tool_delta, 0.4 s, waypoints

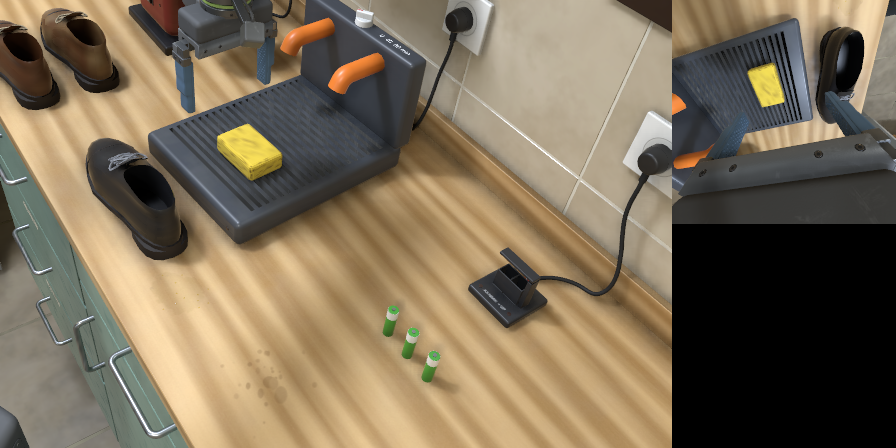R -89 562 795, 0 100 0, -76 0 -65, 110. Camera 753, 7 71 70, 99 -10 0

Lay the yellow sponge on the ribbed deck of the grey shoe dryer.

done
